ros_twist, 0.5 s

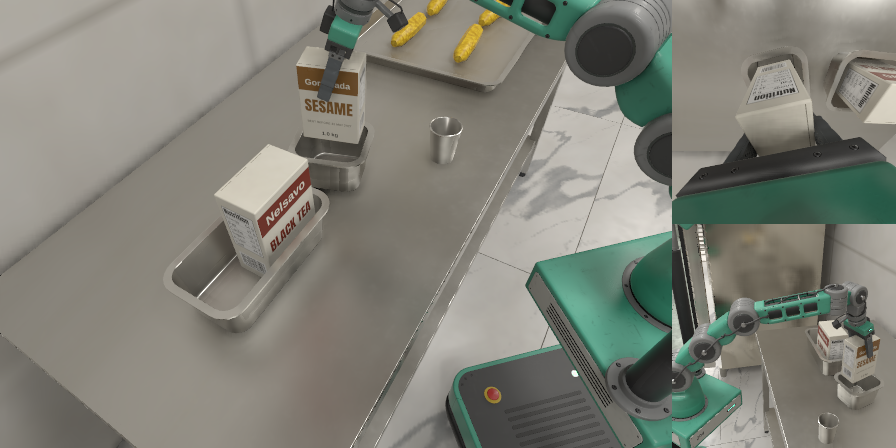R 567 463 250, 17 30 -94, -89 45 -1, 70. Camera -198 594 733, 64 -10 -76, -22 -97 -6

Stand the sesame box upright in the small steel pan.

twist: {linear: {x: 0.010, y: 0.002, z: -0.003}, angular: {x: 0.00, y: 0.00, z: 0.00}}
gripper: {position: 0.056}
